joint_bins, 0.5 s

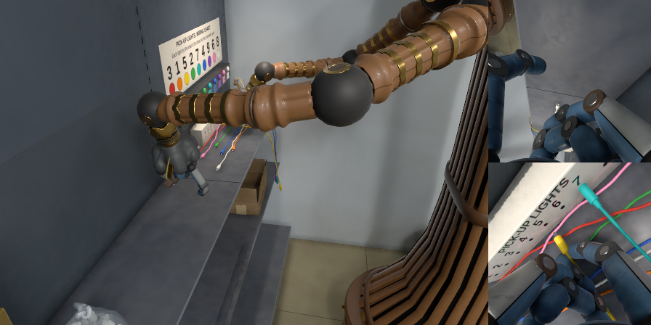R joints 48 49 -83 91 27 -68 -140, 857 -241 1026, 58 1 -81, -81 -2 -58, 0, tips 0 28 137, 10 1 178, 0 -23 93, -11 1 178. L joints 51 78 -94 66 103 -76 -111, 797 375 1103, 0 -39 -92, 53 78 -34, 0, tips 0 -28 136, 54 0 179, 0 22 87, -55 0 179. Torso joints 552. Base. Camera 398 1190 1641, 24 -84 -48, -97 -24 -5

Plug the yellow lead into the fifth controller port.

127 128 128 127 128 129 128 0 128 128 128 128 128 128 128 128 128 128 128 128 128 128 128 127 128 128 128 0 128 128 128 128 128 128 128 128 128 128 128 128 128 128 128 128
